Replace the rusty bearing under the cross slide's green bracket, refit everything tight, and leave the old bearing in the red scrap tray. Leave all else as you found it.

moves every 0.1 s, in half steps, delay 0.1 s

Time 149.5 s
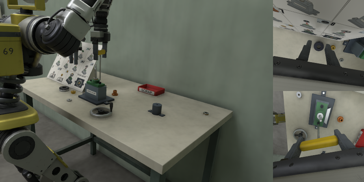C517 R458542513500600500542500591083e478454452 L410561566500600500575500434038e338504566

R500500500
hold
R500500500
R500506500
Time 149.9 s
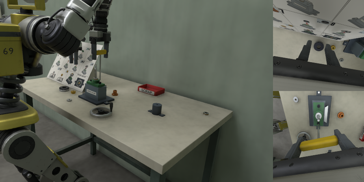C517 R458542513500600500546500589083e477454452 L410561566500600500575500434038e338504566

R500514500
R500518500
R500518500
R500512500
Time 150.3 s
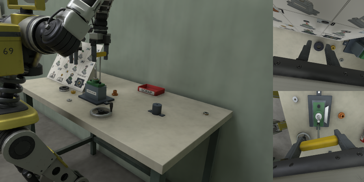C517 R458545513500600500546500589083e478455453 L410561566500600500575500434038e338504566

hold
hold
R500506500500454500500
R500506498500408500500
R502506498500392502500
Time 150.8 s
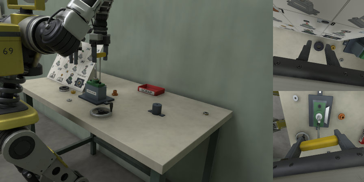C517 R458545513501600500524500597083e481457453 L410561566500600500575500434038e338504566

R502506498500390502500
R502506500500390500500
R500506500500390500500
R502506500500390500500
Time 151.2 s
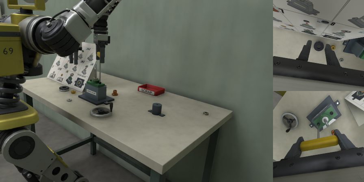C517 R458545513500600500445500584083e490464454 L410561566500600500575500434038e338504566

R502506500500390500500
R502506500500390500500
R502506500500390500500e524530503
R502506500500390500500
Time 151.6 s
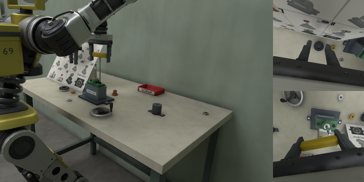C517 R458545513501600500401501517083e496471454 L410561566500600500575500434038e338504566

R502506500500390500500
R504506501500390500500
R504506501500390502500e516528502
R504506501500390500500
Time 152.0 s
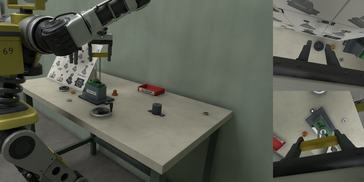C517 R458545513500600500421500439083e500478455 L410561566500600500575500434038e338504566

R502506500500390500500
R502506502500390500500
R502506502500390500500e512524504
R502506502500390500500
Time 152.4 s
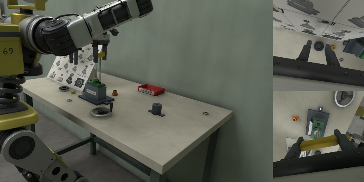C517 R458545513500600500491500400083e502483456 L410561566500600500575500434038e338504566

R502506500502390500500
R502506500500390502500
R502506502500390500500e508522503
R500506502500390500500
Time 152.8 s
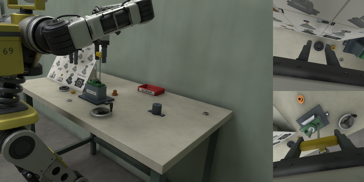C517 R459545513500600500567500425083e504488457 L410561566500600500575500434038e338504566

R500506502500390500500
R500506500500390500500e506520503
R500504500500400500500
hold
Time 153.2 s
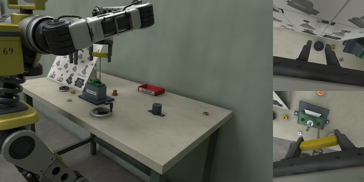C517 R458545513500600500600500497083e505492458 L410561566500600500575500434038e338504566

R502500500500498502500
R502488500500512502500
R500476500500514500500
R500480500500548500500
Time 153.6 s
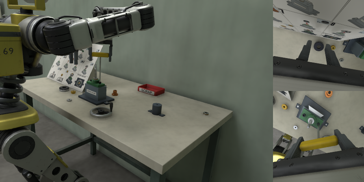C517 R459543513500600500600500505083e505491458 L410561566500600500575500434038e338504566

R500492500500586500500e495476493
R502500500500602500500e495474491
R500500500500604500500
R500500500500606500500
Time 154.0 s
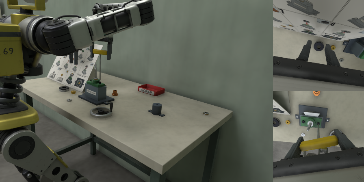C517 R459542513500600500584500445083e504486457 L410561566500600500575500434038e338504566

R500500500500606500500
R500498498500606500500e491474493
R500500498500606500500
R500500500500606500500
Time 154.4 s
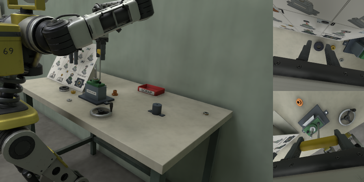C517 R459541513500600500518500402083e502482455 L410561566500600500575500434038e338504566

R500500500500606500500e489472495
R500500500500606500500
R500498500500606500500
R498500500500606500500
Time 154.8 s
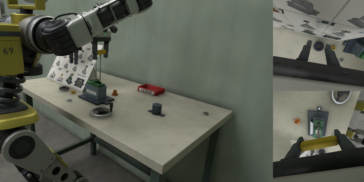C517 R459542513500600500442500419083e500476454 L410561566500600500575500434038e338504566

R498500500500606498500e481468493
R500500498500606500500
R500498500500606500500
R500498500500606500500e474468495
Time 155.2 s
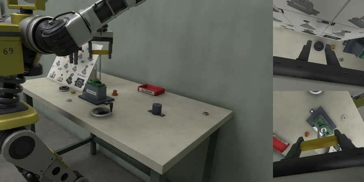C517 R458542513500600500401500486083e496470453 L410561566500600500575500434038e338504566

R500498500500606500500
R498500500500606500500
R500500500500606500500
R500500502500606498500e466466498
